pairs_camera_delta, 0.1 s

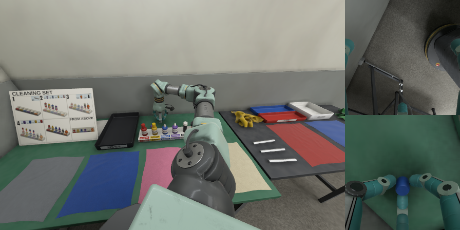R -83 33 812, 0 81 58, -82 33 -47, 24, tips 0 -19 147, 17 10 147, -17 10 147. L -586 355 -13, 0 81 58, 36 -54 76, 142, tips 0 82 147, 71 -41 147, -71 -41 147. Base. Head -69 35. Camera 521, 0 -81 -58

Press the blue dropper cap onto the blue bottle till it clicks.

R: position x=+0 y=+0 z=+0 grip=-9 thumb thumb_x=+0 thumb_y=+5 thumb_z=+0 index index_x=-5 index_y=-3 index_z=+0 middle middle_x=+4 middle_y=-2 middle_z=+0 | L: position x=+0 y=+0 z=+0 rotation rx=+0.1 ry=+0.0 rz=+0.0 | base forward=+0 left=+0 turn_left=+0.0 | head pan=+0.1 tilt=+0.0
